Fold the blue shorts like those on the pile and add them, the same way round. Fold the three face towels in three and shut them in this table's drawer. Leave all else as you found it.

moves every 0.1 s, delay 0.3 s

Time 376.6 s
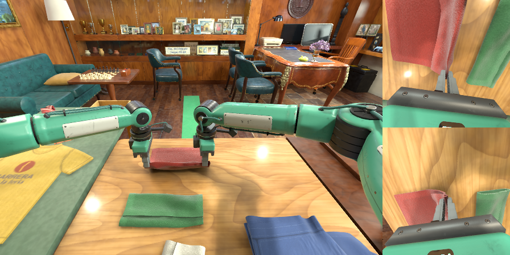C532 R511623373499600498504498400008e590552326 L457624370500600498504498400006e384555315 E500532

R500514487503500500500 L500513487503500500500
R501511490 L500511490
R501508493501500500500 L500508493501500500500
R500504496 L500504496501500500500
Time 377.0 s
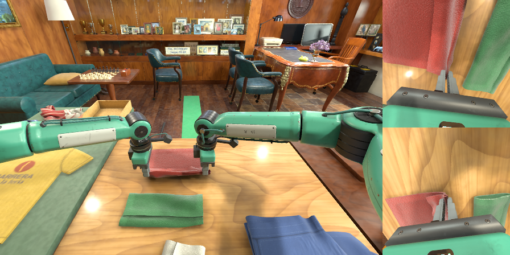C532 R511628369499600502504502400008e593554326 L457630365500600502504502400006e381557313 E500532

hold
hold
R501499499
R501499499500500500504 L501499499499500500503
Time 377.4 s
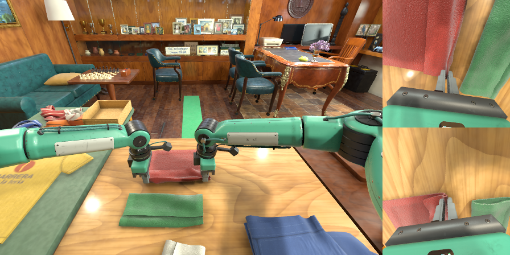C532 R511631367499600504504504400008e594555326 L457633363500600504504504400006e380558312 E500532

R501500497 L501499497
R501500496498500499512 L501500495498500500515
R501500494497500499500 L501500493496500500500
R501499492496500500508 L501499492494500500508
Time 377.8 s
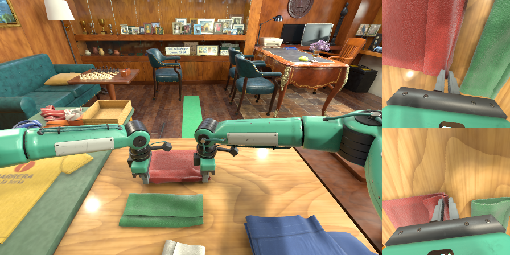C532 R511632366499600503504504400013e594555325 L457633362500600503504503400009e380558312 E500532

R501498492494500500500 L501498492493500500500
R501498493493500500507 L501497493492500500507
R500497493494500500500 L500497494491500500500
R500496493494500500503 L500496493491500500503
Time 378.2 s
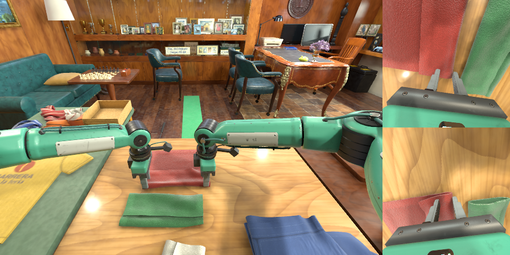C532 R512631364500600497504497400033e594555326 L457633359500600495504495400032e380559313 E500532

R501495493495500500500 L501495493493500500500
R501495493497500500500 L501493493495500500500
R501493494 L501492494
R500492496 L500492496
